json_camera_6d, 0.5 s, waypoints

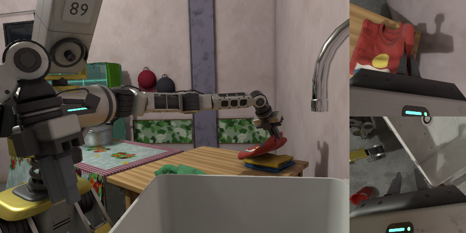R -175 123 447, 22 97 12, 80 -11 -59, 34. L 450 89 1255, 51 77 38, 72 -15 -67, 7. Base. Camera 400, -5 -99 -12
{"right": {"position": [-0.175, 0.123, 0.447], "rotation": [0.562, -0.222, 0.797, 0.798, -0.110, -0.593], "gripper": 0.034}, "left": {"position": [0.450, 0.089, 1.255], "rotation": [0.463, -0.617, 0.637, 0.724, -0.150, -0.673], "gripper": 0.007}, "base": [0.000, 0.000, 0.000]}

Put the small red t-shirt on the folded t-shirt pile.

{"right": {"position": [-0.175, 0.123, 0.447], "rotation": [0.562, -0.222, 0.797, 0.798, -0.110, -0.593], "gripper": 0.034}, "left": {"position": [0.464, 0.104, 1.242], "rotation": [0.441, -0.610, 0.659, 0.711, -0.210, -0.671], "gripper": 0.007}, "base": [0.000, 0.000, 0.000]}
